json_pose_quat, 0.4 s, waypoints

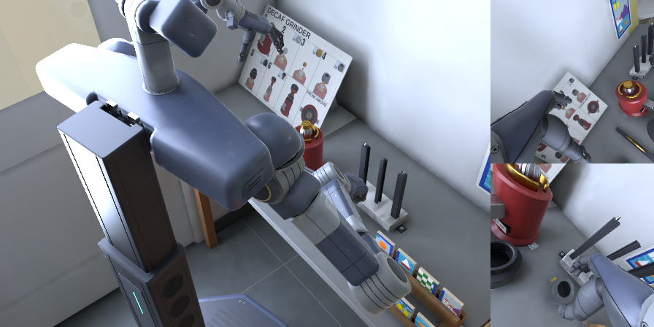R 388 -193 831, 0 0 -100, 100 0 0, 64, tips 15 7 124, 24 86 125, 7 87 125, -10 40 66, -21 39 59. L 516 188 1094, 0 0 -100, -83 56 0, 96, tips 15 12 123, 21 -106 124, 4 -106 125, -13 -107 122, -28 -104 102. Base. Camera -432 -672 1981, 48 50 -72, 65 -75 -8
{"right": {"position": [0.388, -0.193, 0.831], "rotation": [0.002, -0.708, -0.706, -0.001], "gripper": 0.064, "thumb": [0.015, 0.007, 0.124], "index": [0.024, 0.086, 0.125], "middle": [0.007, 0.087, 0.125], "ring": [-0.010, 0.040, 0.066], "little": [-0.021, 0.039, 0.059]}, "left": {"position": [0.516, 0.188, 1.094], "rotation": [0.000, -0.469, 0.883, -0.001], "gripper": 0.096, "thumb": [0.015, 0.012, 0.123], "index": [0.021, -0.106, 0.124], "middle": [0.004, -0.106, 0.125], "ring": [-0.013, -0.107, 0.122], "little": [-0.028, -0.104, 0.102]}, "base": [0.000, 0.000, 0.000]}

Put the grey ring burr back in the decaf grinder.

{"right": {"position": [0.390, -0.193, 0.798], "gripper": 0.055, "thumb": [0.015, 0.013, 0.124], "index": [0.024, 0.081, 0.125], "middle": [0.007, 0.082, 0.125], "ring": [-0.010, 0.040, 0.065]}}
